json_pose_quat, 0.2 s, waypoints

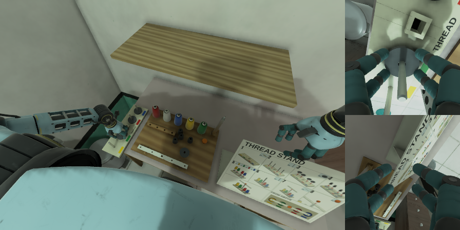R 360 -300 335, -1 0 -100, -91 -41 1, 29, tips 19 -23 131, 19 23 131, -19 23 131, -19 -23 131. L 302 405 44, -1 -1 -100, 26 -97 1, 37, tips 19 26 131, 19 -27 131, -19 -28 131, -19 26 131. Base. Head 18 58. Camera 118 22 730, 50 16 -85, 31 -95 0
{"right": {"position": [0.360, -0.300, 0.335], "rotation": [0.003, 0.840, -0.543, -0.001], "gripper": 0.029, "thumb": [0.019, -0.023, 0.131], "index": [0.019, 0.023, 0.131], "middle": [-0.019, 0.023, 0.131], "ring": [-0.019, -0.023, 0.131]}, "left": {"position": [0.302, 0.405, 0.044], "rotation": [0.004, 0.991, 0.132, -0.004], "gripper": 0.037, "thumb": [0.019, 0.026, 0.131], "index": [0.019, -0.027, 0.131], "middle": [-0.019, -0.028, 0.131], "ring": [-0.019, 0.026, 0.131]}, "base": [0.000, 0.000, 0.000], "head": [0.313, 1.011]}

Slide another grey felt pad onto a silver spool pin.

{"right": {"gripper": 0.030, "ring": [-0.019, -0.022, 0.131]}, "left": {"position": [0.302, 0.405, 0.037], "rotation": [0.002, 0.991, 0.132, -0.002], "gripper": 0.039, "thumb": [0.019, 0.028, 0.131], "index": [0.019, -0.030, 0.131], "middle": [-0.019, -0.030, 0.131], "ring": [-0.019, 0.028, 0.131]}, "head": [0.310, 1.011]}
